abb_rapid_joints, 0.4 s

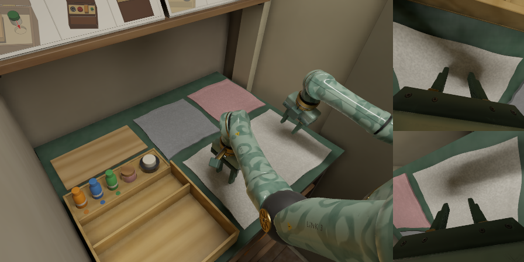R joints 20 8 -14 86 41 -109 -44, 482 -230 882, 22 -6 -97, -97 -3 -22, 45. L joints 30 -8 -23 59 36 -106 -28, 464 74 833, 0 1 -100, 100 8 0, 45. Torso joints 465. Base. Camera 117 457 1495, 58 -43 -69, -57 -82 4
T_ROB_R: MoveAbsJ [19.5,8.2,-13.8,86.5,40.7,-108.6,-44.0], vmax, fine, tool0;
T_ROB_R: g_MoveTo 45.1;
T_ROB_L: MoveAbsJ [29.8,-8.2,-22.9,58.8,36.3,-105.6,-27.9], vmax, fine, tool0;
T_ROB_L: g_MoveTo 45.4;
Set_torso [464.5];
Set_base [0.0,0.0,0.0];

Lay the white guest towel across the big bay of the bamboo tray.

T_ROB_R: MoveAbsJ [29.4,12.4,-11.4,63.9,49.0,-105.5,-57.3], vmax, fine, tool0;
T_ROB_L: MoveAbsJ [29.5,-8.1,-22.8,59.4,36.4,-105.7,-28.0], vmax, fine, tool0;
